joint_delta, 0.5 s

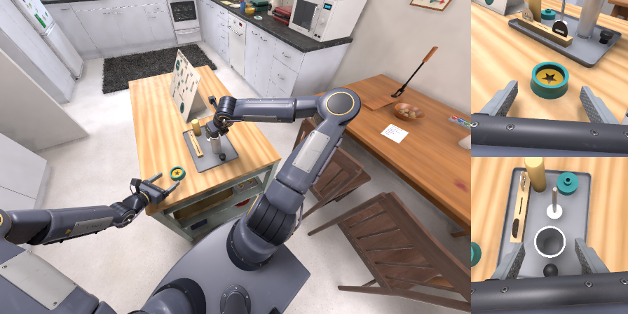R joints 71 37 84 113 101 -55 45, 494 -314 158, 50 -3 -87, -5 -100 0, 72. L joints -2 54 1 113 112 42 4, 490 -31 40, 39 -83 -41, -91 -42 0, 90. Torso joints 456. Base. Camera 29 -48 681, 46 -38 -81, -64 -77 0

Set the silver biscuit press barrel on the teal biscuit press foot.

R461537430502434527536490 L470538514457538479495488 B500500500
